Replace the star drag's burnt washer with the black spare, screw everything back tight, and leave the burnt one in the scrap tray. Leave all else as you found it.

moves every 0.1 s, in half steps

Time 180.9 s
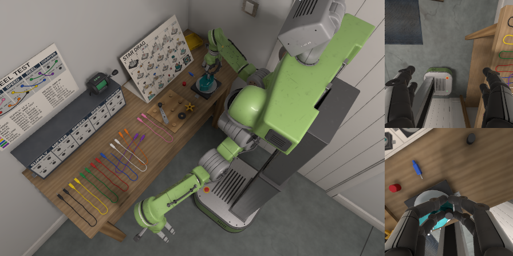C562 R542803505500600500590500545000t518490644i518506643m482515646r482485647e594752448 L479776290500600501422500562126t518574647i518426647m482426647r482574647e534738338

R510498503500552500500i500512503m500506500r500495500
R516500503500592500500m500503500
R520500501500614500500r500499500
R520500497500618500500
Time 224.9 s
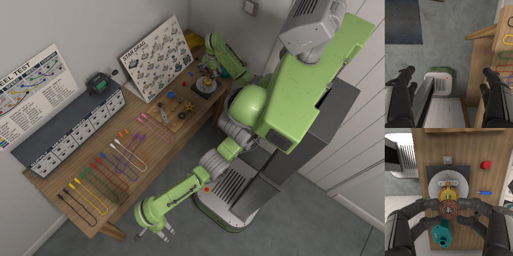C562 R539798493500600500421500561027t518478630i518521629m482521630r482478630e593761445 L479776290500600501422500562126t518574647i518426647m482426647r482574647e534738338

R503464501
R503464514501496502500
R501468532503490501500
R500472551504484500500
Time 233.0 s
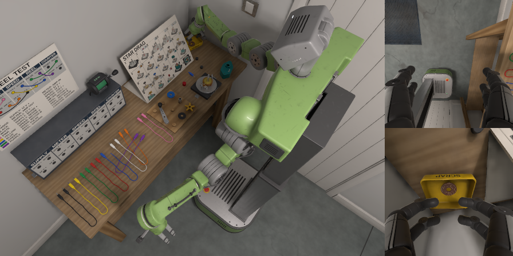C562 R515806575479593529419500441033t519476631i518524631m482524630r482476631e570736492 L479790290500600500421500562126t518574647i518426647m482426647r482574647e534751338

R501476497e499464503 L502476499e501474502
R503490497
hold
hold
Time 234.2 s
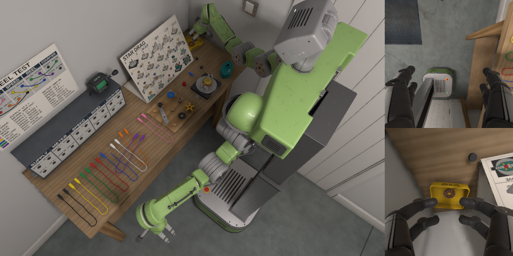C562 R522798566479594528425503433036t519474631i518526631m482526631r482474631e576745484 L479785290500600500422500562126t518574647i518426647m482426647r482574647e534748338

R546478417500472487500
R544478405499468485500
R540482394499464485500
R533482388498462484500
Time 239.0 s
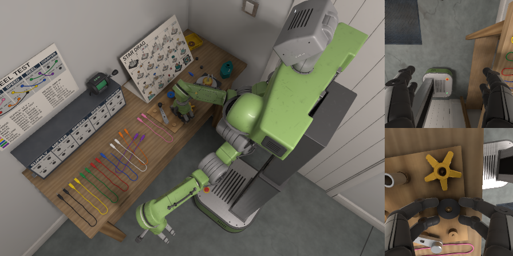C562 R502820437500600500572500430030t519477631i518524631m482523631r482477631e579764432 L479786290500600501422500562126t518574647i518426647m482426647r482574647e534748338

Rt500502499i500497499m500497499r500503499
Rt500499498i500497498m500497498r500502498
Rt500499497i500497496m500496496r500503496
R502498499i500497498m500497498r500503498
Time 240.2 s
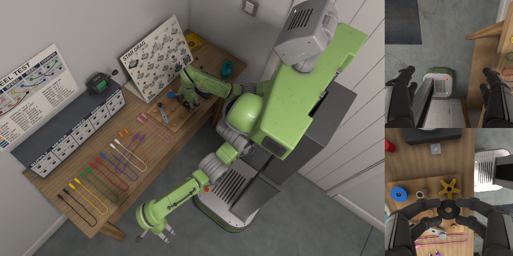C562 R510804449499600500574501432024t519479629i518519629m482519630r482479630e584761435 L479786290500600501422500562126t518574647i518426647m482426647r482574647e534748338

R561454590501494497500
R562460592501494497500r500504498
R562466592502494499500
R561470590501494497500
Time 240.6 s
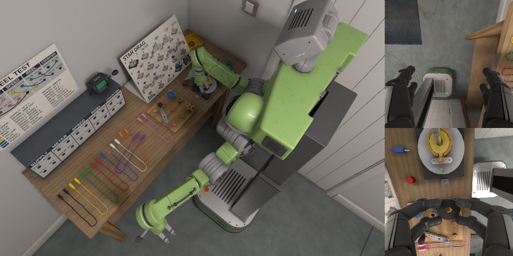C562 R520796465499600499576500435024t519480629i518519629m482519630r482479630e590757439 L479786290500600501421500562126t518574647i518426647m482426647r482574647e534748338

R557476585501494497500
R553482579
R549490569500496500500
R544494561
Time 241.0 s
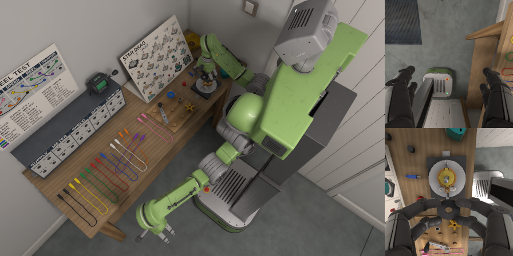C562 R533791484499600499578500438024t519480629i518519630m482519630r482479630e593753442 L479786290500600501422500562126t518574647i518426647m482426647r482574647e534748338

R536502551502498499500t500500501
R528512541
R518520525m500497498
R508524510
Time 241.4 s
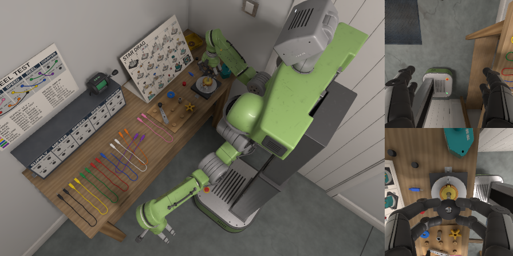C562 R538793492499600499579500439024t519480630i518519630m482520630r482479630e594754445 L479786290500600501422500562126t518574647i518426647m482426647r482574647e534748338

R504516500
hold
R502500499
hold
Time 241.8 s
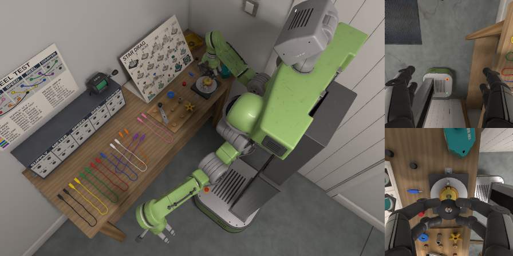C562 R538796493500600500579500439024t519480630i518519630m482520629r482479630e594755444 L479786290500600501422500562126t518574647i518426647m482426647r482574647e534748338

R502502499
R502514499t500500499
R504530500
R504542500
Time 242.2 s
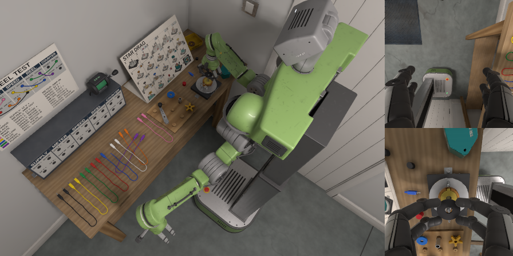C562 R539800493500600500579500439024t519479630i518519630m482519629r482479629e595757444 L479786290500600501422500562126t518574647i518426647m482426647r482574647e534748338

R502548499i500498499r500504499
R502544499
R502538499
R504530499
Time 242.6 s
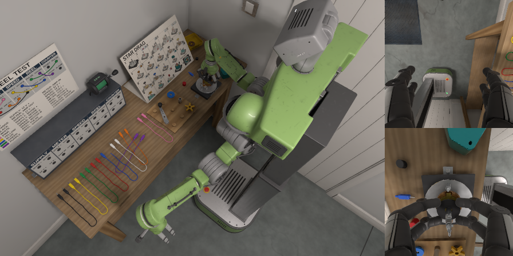C562 R538809493500600500579500439024t519479630i518519629m482519629r482479630e595761443 L479786290500600501422500562126t518574647i518426647m482426647r482574647e534748338

R503522501m500498499
R503510501t500499500i500500499m500500499r500502500
Rt500497501i500504501m500504501r500498501e502480499
Rt500495501i500506501m500506501r500495500e503480497 Le500502500
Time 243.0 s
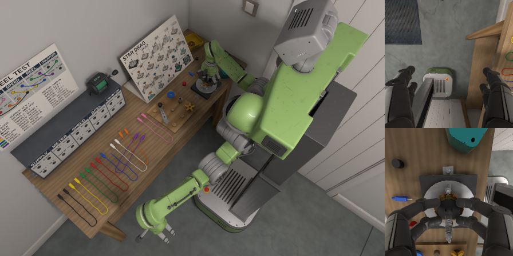C562 R538812493500600500579500439027t519477630i518521629m482521629r482479630e596761443 L479786290500600501422500562126t518574647i518426647m482426647r482574647e534748338

Ri500507502m500507502r500494501
hold
Ri500502500m500502500r500498500
L502498499
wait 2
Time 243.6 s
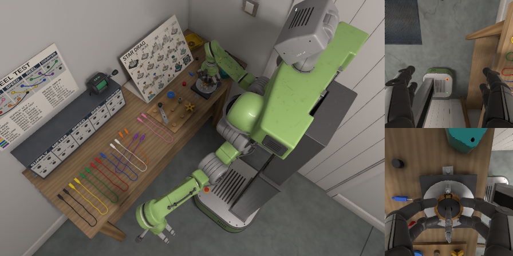C562 R539812493499600500579500439036t519474631i518526630m482526630r482474630e596759443 L479786290500600501422500562126t518574647i518426647m482426647r482574647e534748338

R502482499t500499500
R502462499500504500500
R497446497500512500500
R492436495500522500500
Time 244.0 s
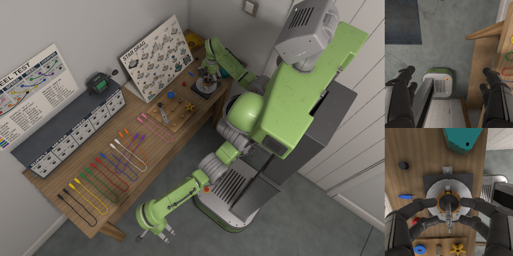C562 R538805493499600500577501436037t519473631i518526630m482526630r482474630e596757443 L479786290500600501422500562126t518574647i518426647m482426647r482574647e534748338

R475426490498536501500
R458422484497550499500
R432438472499562498500
R410460463500572500500
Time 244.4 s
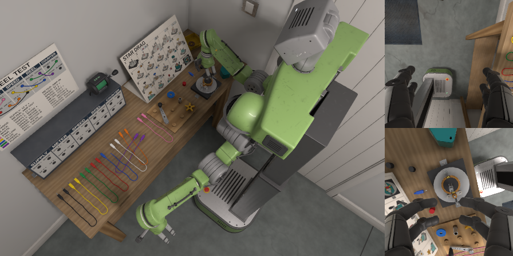C562 R529790489500600500550500414037t519473631i518526630m482526630r482474630e588751446 L479786290500600501422500562126t518574647i518426647m482426647r482574647e534748338

R397490459498578501500
R397514459498582501500
R402532460498580501500
R409542461499576503500
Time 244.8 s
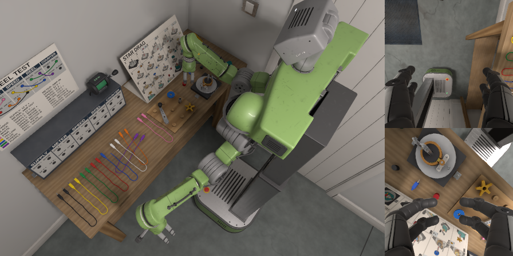C562 R510791482501600500501500400037t519473631i518526630m482526630r482474630e573753448 L479786290500600501422500562126t518574647i518426647m482426647r482574647e534748338

R422548467501566502500
R434550471501556504500
R444550476500546504500
R454550481500538504500
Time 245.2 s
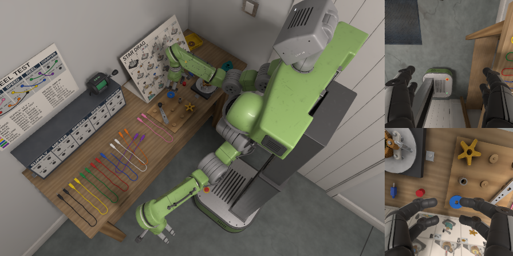C562 R492802474501600500453500412037t519473631i518526630m482526630r482474630e562754448 L479786290500600501422500562126t518574647i518426647m482426647r482574647e534748338

R467548487500528504500
R478544491501520504500
R490540495501512502500
R497532499
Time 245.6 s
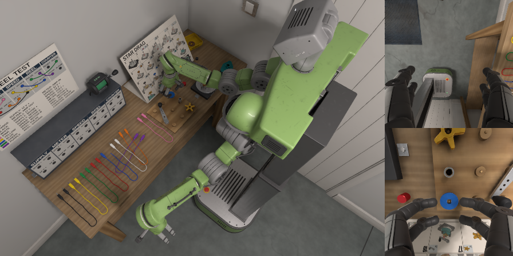C562 R486812472501600500439500420037t519473631i518526630m482526630r482474630e559754447 L479786290500600501422500562126t518574647i518426647m482426647r482574647e534748338

R503518501
R504506500499500503500
hold
hold
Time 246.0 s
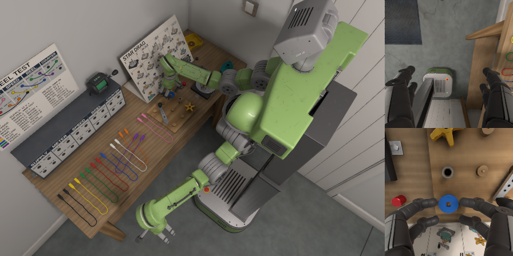C562 R486814472500600499439499421037t519473631i518526630m482526630r482474630e559754447 L479786290500600501422500562126t518574647i518426647m482426647r482574647e534748338

R503514501
R503528501
R503530501
R503522501
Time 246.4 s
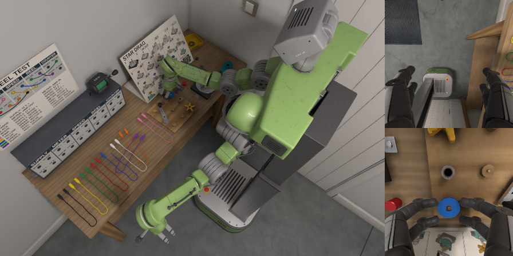C562 R486819472500600499439500421037t519473631i518526630m482526630r482474630e559755447 L479786290500600501422500562126t518574647i518426647m482426647r482574647e534748338

hold
hold
hold
R503500501
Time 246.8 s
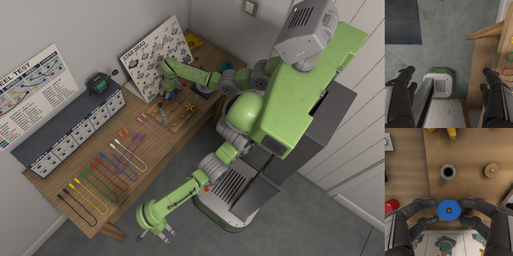C562 R486820472500600499439499421037t519473631i518526630m482526630r482474630e559755447 L479786290500600501422500562126t518574647i518426647m482426647r482574647e534748338

Rt500503500i500498500m500497500r500502500
Rt500509500i500492500m500492500r500508500
Rt500512500i500488500m500488500r500512500
Rt500510500i500489500m500489500r500511500
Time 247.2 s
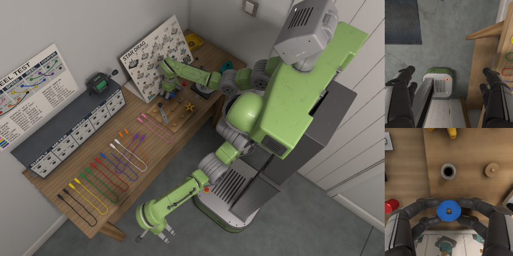C562 R486820472500600499439499421025t519480631i518521631m482521631r482479631e559755447 L479786290500600501422500562126t518574647i518426647m482426647r482574647e534748338

Rt500497499i500499499m500499499r500501499
Rt500498497i500496496m500496496r500503496
Rt500501496i500493494m500492494r500507494
Rt500502498i500495497m500494497r500506497
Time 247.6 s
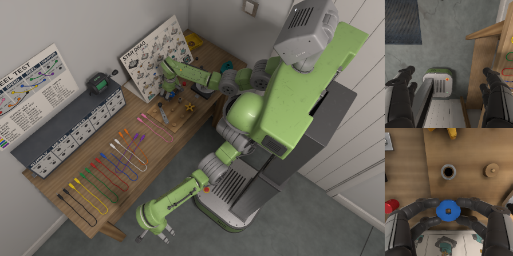C562 R486820472500600499439499421026t519478630i518520629m482520630r482478630e559755447 L479786290500600501422500562126t518574647i518426647m482426647r482574647e534748338

R502496499t500501499i500498499m500498499r500504498
R502484499
R504470500500502500500
R515454505500510500500m500497499
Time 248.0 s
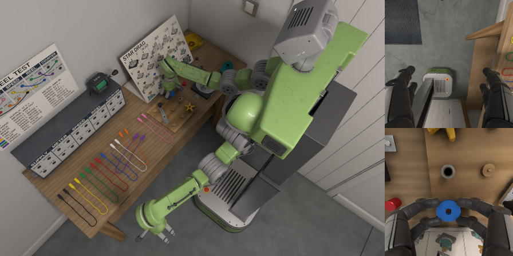C562 R486818472500600499439499421026t519478629i518520629m482520630r482478630e559755447 L479786290500600501422500562126t518574647i518426647m482426647r482574647e534748338

R527444509500520500500t500501500
R547442517500538500500i500496499m500496498r500505498
R565440527500554500500t500502500m500495498r500506498
R585442535499572498500t500503499i500495498r500507498
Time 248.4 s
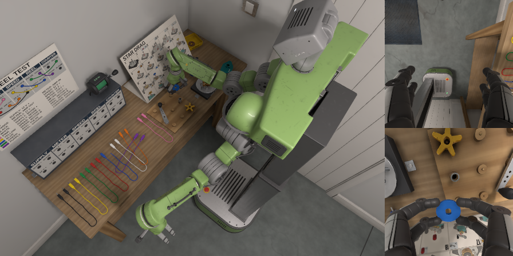C562 R492807474499600500424499435026t519478630i518520629m482520629r482478630e566758448 L479786290500600501422500562126t518574647i518426647m482426647r482574647e534748338

R597444539499586496500m500495498
R603452541497594497500
R603458541497594499500i500495498
R600468540499588498500
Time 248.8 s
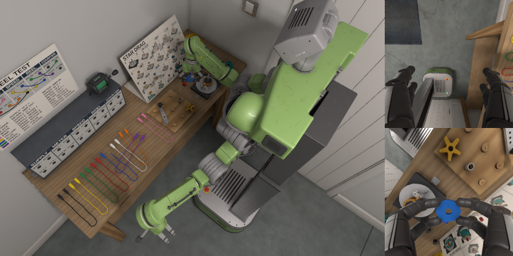C562 R515795483498600500400498499025t519479630i518520629m482520629r482479630e578761448 L479786290500600501422500562126t518574647i518426647m482426647r482574647e534748338

R592474536499576496500
R585484533499562496500r500507497
R575492530499550498500
R563504526499538498500
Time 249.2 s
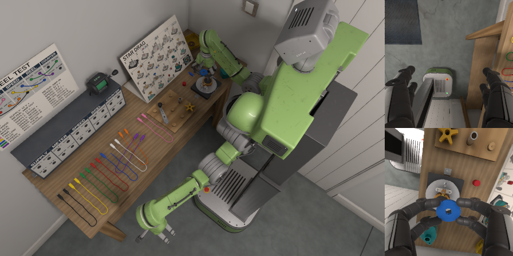C562 R530791490498600500409499541025t519479630i518520629m482520629r482479630e589757447 L479786290500600501422500562126t518574647i518426647m482426647r482574647e534748338

R547514519499526498500
R528524511501514497500t500501500i500496499m500496499r500505498
R512528504501506497500i500497499m500498499r500504498
R503518501
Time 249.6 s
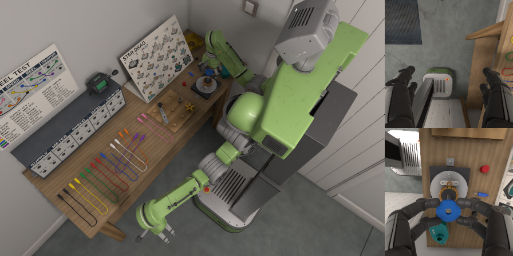C562 R538796493499600500417500555026t519479630i518520630m482520630r482479630e593761446 L479786290500600501422500562126t518574647i518426647m482426647r482574647e534748338

R502506499t500500499
Rm500497499
hold
R502498499500502500500
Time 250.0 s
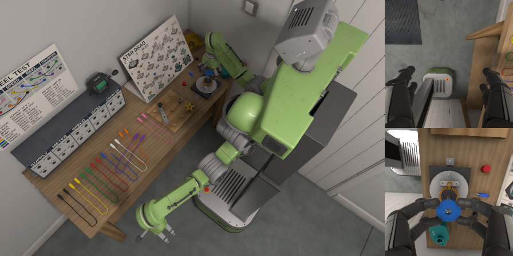C562 R538797493500600500417500555026t519478629i518521630m482520630r482479630e593761446 L479786290500600501422500562126t518574647i518426647m482426647r482574647e534748338

R502502499500516500500
R503506501500530500500e500500500
R503514501500524500500
R502520499t500501500e503506497
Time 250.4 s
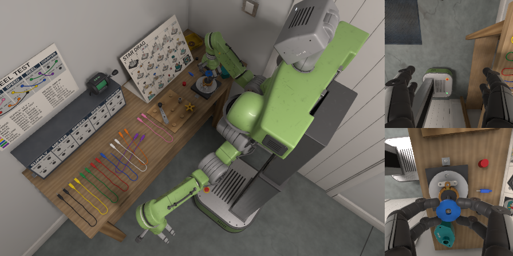C562 R538798493500600500426500567026t519478629i518521630m482520630r482479630e593762445 L479786290500600501422500562126t518574647i518426647m482426647r482574647e534748338

R502522499e503510497
R502520499e505508496
R502512499501500502500
hold
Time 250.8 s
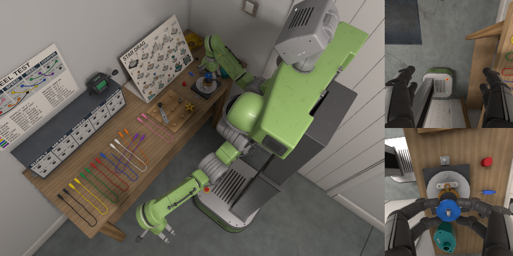C562 R538802493500600500426500567026t519478630i518521630m482520630r482479630e594763445 L479786290500600501422500562126t518574647i518426647m482426647r482574647e534748338

hold
R504514500
R503528501
R502534499
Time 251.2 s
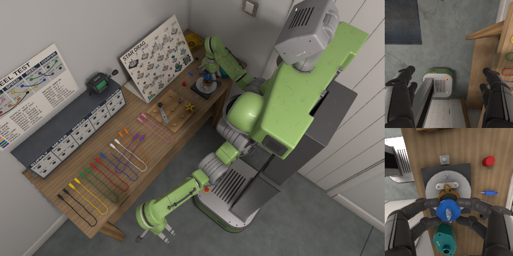C562 R538805493500600500426500567026t519478630i518521630m482520630r482479629e594765445 L479786290500600501422500562126t518574647i518426647m482426647r482574647e534748338

R502532499i500496498m500496499r500505498
R502526499i500497498m500497499r500504498
R504518499i500498499m500498499r500503499
R502510499i500499500m500499500r500501500
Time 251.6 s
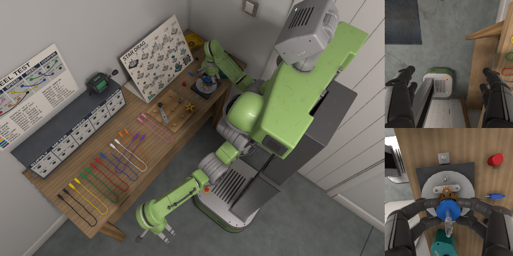C562 R538811493500600500426500567026t519478630i518521629m482520630r482479629e595767444 L479786290500600501422500562126t518574647i518426647m482426647r482574647e534748338

Rt500499500i500500501m500501500r500499500
Rt500498500i500501500m500501500
Rt500497500i500502500m500502500r500498500
Rt500497500i500503500m500503500r500498500
